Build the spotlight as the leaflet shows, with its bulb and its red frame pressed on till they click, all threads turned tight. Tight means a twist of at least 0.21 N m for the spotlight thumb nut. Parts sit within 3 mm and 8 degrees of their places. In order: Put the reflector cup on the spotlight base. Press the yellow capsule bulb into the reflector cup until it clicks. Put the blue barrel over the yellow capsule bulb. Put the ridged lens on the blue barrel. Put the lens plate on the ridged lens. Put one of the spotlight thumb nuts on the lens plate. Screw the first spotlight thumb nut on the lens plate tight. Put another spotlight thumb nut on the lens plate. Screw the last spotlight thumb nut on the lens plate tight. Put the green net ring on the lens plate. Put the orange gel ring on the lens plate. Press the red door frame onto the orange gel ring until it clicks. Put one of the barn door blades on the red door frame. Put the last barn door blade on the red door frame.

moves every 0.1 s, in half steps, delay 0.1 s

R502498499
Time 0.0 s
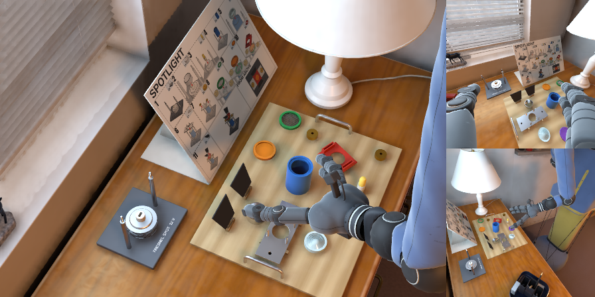C555 R528784432444549567580509560152t500408677i515590678m485590678e580643415

E509501
E531503
E563506
E597510
E625512
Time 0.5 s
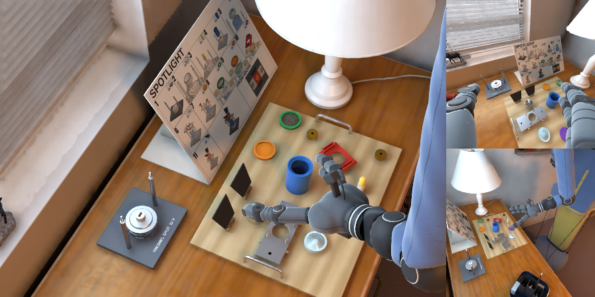C555 R528784432444550567580509560152t500408677i515590678m485590678e580643416

E642514
E645514
E635513
E612511
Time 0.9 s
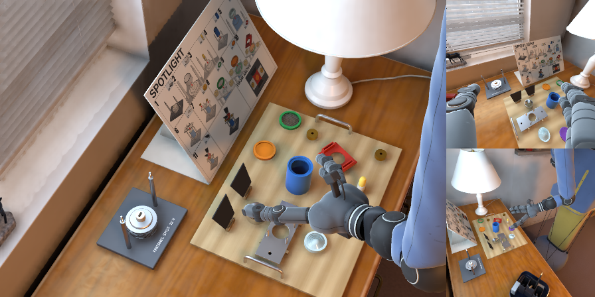C555 R528784432444550567580509560152t500408677i515590678m485590678e580643416

E579508
hold
hold
hold
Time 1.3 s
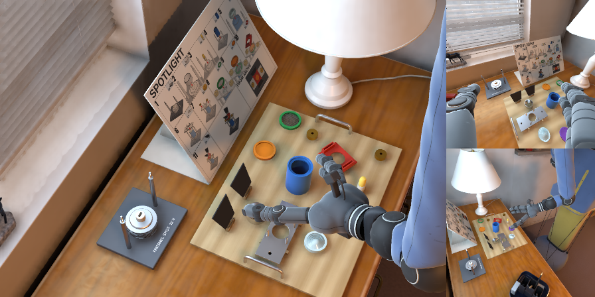C555 R528784432444550567580509560152t500408677i515590678m485590678e580643416

hold
hold
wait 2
R502494497
R502486497e497492501
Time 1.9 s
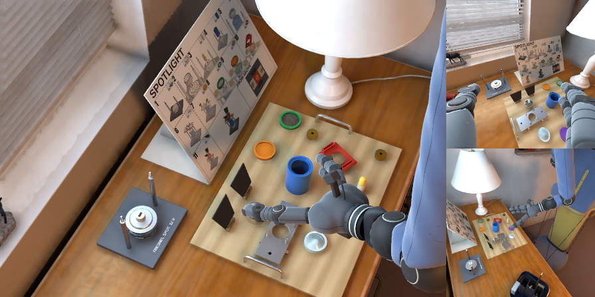C555 R528784432444550567580509560152t500408677i515590678m485590678e580643416

R502472497e496478502
R501458498e496464502
R501448498e498456506
R501438498e504448509
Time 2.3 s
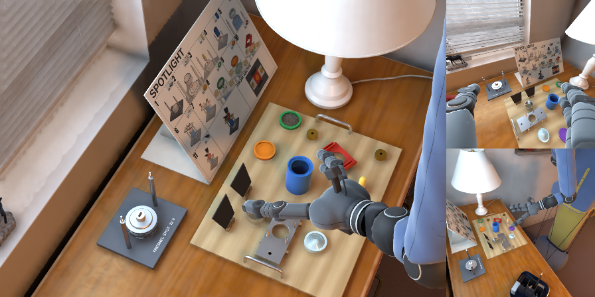C555 R528780432444549567580509560152t500408677i515590678m485590678e580638416

R504446498e503452507
R504456498e496462502
R502456497e494462501
R499452497e498458503
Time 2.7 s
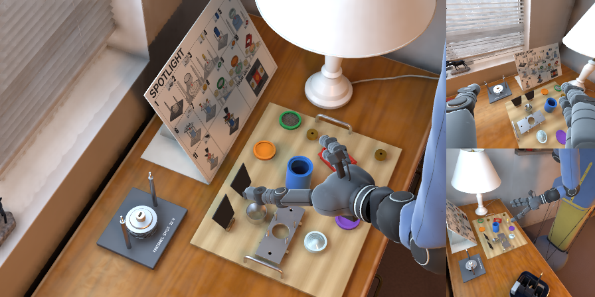C555 R529768432444550567580509560152t500408677i515590678m485590678e581627416

R501454498e498460503
R502456497e496464502
R502456497e496462502
R501458498e496462502
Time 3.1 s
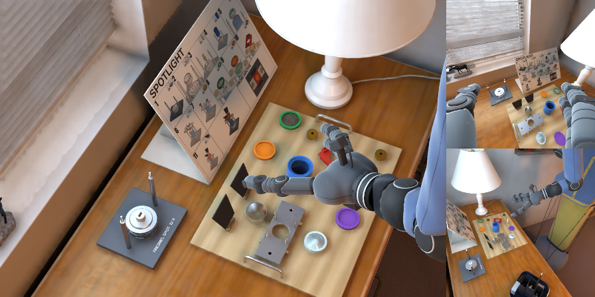C555 R528759432444549567580509560152t500408677i515590678m485590678e581618416

R503456499e496462502
R502462497e493466500
R502474497e489478498
hold
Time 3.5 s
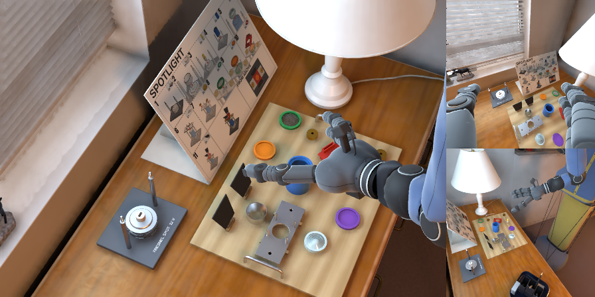C555 R528751432444550567580509560152t500408677i515590678m485590678e581610416

hold
hold
hold
hold
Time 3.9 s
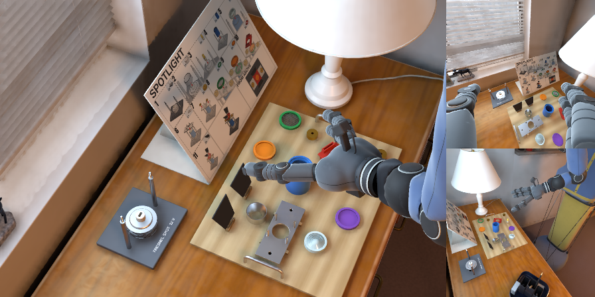C555 R528750432444550567580509560152t500408677i515590678m485590678e580609415

B500501500
B502506499
R502496497 B506514497
B511524494
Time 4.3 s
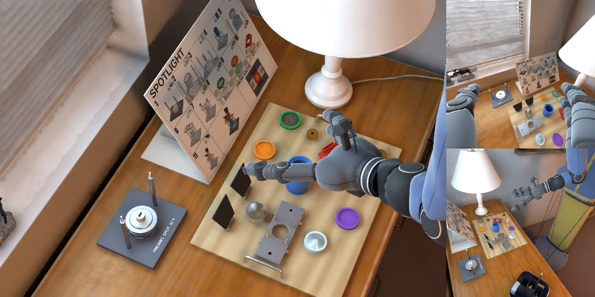C555 R528750432444550567580509560152t500408677i515590678m485590678e579609415

B515534492
B518543490
B521550489
B524555487
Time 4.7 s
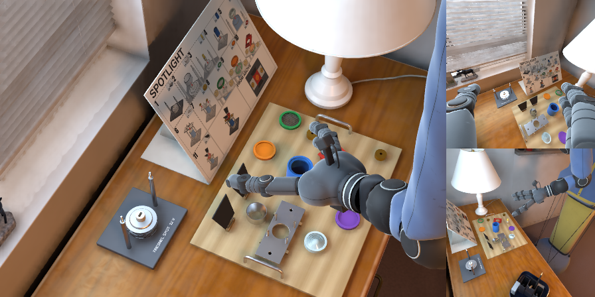C555 R521750425446550568581509558152t500408677i515590678m485590678e571609406

B526560486
B528564485
B528565485
B528564486
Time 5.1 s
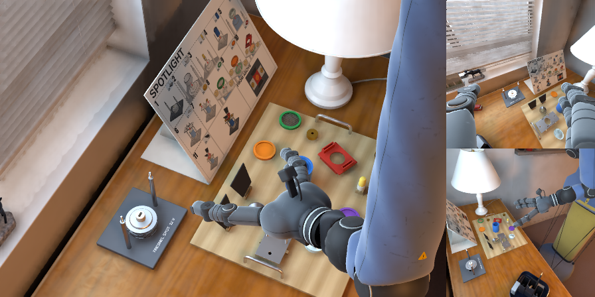C555 R505750410449550570583509555152t500408677i515590678m485590678e556608390

B527562487
B525558487
B523553488
B520546490
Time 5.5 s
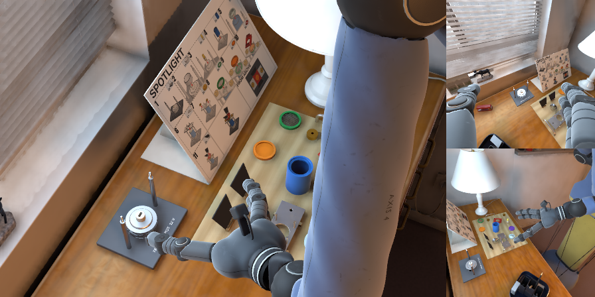C555 R490750397451550572585509551152t500408677i515590678m485590678e539608374

B516538491
B513529493
B509520496
hold
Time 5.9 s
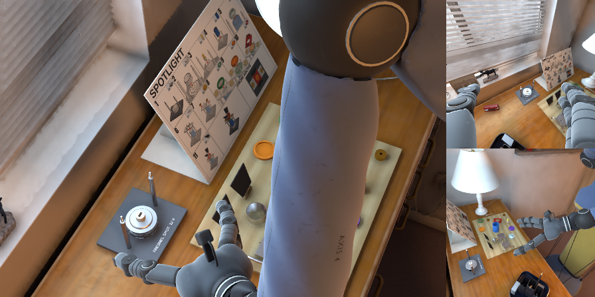C555 R478750387454549574587509549152t500408677i515590678m485590678e528608364

hold
hold
hold
hold
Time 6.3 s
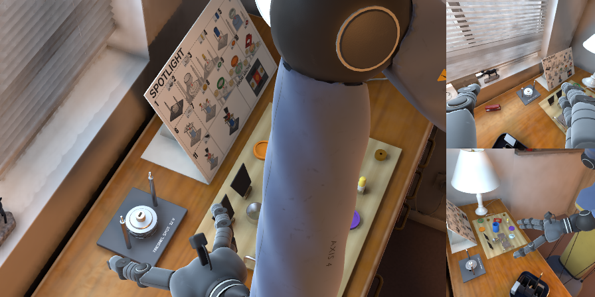C555 R477749386454549574587509548152t500408677i515590678m485590678e526608363

hold
hold
hold
hold
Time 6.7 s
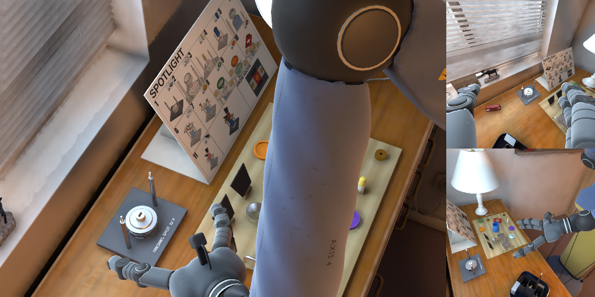C555 R476750386454550574587509549152t500408677i515590678m485590678e526608363

hold
E489499
E467497
E436495
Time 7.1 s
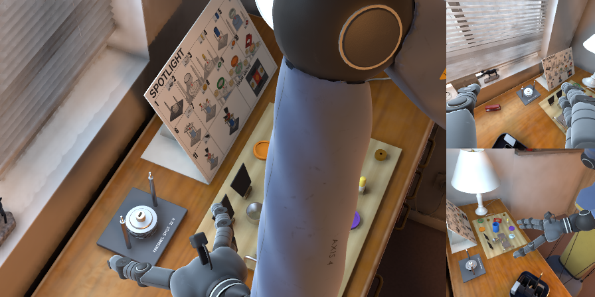C555 R477750386454550574587509549152t500408677i515590678m485590678e526608363

E404492
E375490
E354488
E342487
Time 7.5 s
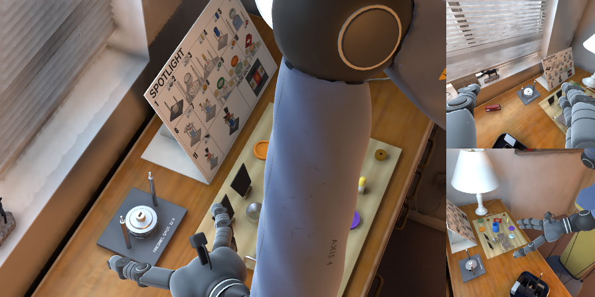C555 R477750386454550574587509549152t500408677i515590678m485590678e526608363

E340487
E348488
E365489
E391491
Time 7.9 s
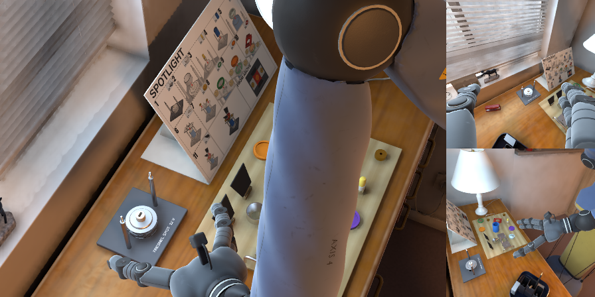C555 R477750386454550574587509549152t500408677i515590678m485590678e526608363

E423494
hold
hold
hold
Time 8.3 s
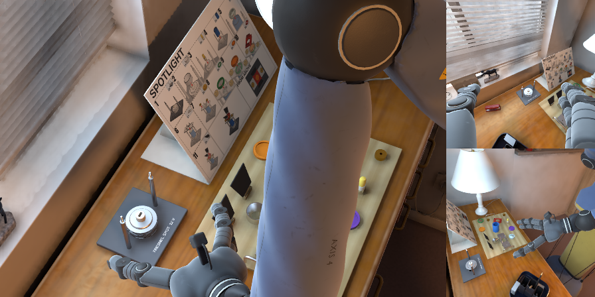C555 R477750386454550574587509549152t500408677i515590678m485590678e526608363

hold
hold
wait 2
R506506506t500506500i500494500m500494500
R510518514499498497500t500512500i500488500m500488500
